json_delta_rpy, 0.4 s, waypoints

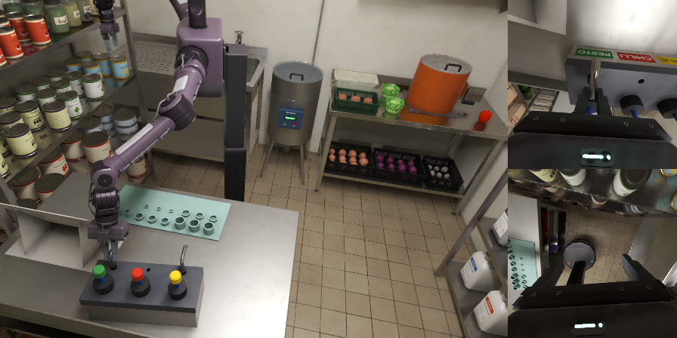R 484 -240 504, 0 0 -100, 0 -100 0, 110. L 325 759 187, 4 34 -94, -99 13 0, 14. Base. Camera -27 1448 1109, -10 -77 -63, -99 9 6

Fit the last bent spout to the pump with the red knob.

{"right": {"position": {"x": -0.1, "y": -0.2, "z": -0.3}}, "left": {"position": {"x": 0.0, "y": -0.5, "z": 0.1}, "rotation": {"roll": 0.0, "pitch": 0.1, "yaw": 0.1}, "grip": 0.24}, "base": {"forward": -0.1, "left": -0.1, "turn_left": 0.0}}
